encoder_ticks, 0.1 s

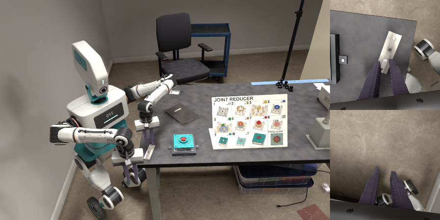R joints 127 21 -122 60 128 -94 74, 555 -195 120, 0 0 -100, -69 -73 0, 25. L joints 116 25 -94 102 114 -91 43, 398 65 57, 0 0 -100, -56 -83 0, 20. Torso joints 211. Base. Camera 1173 -584 990, -57 59 -57, 74 67 -6
3496,2286,660,2736,3502,977,2895,25,3366,2330,974,3212,3346,1007,2538,20,211,0,0,2048

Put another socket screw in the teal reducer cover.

3496,2285,660,2735,3502,977,2895,25,3352,2328,966,3221,3331,1021,2544,20,211,0,0,2048
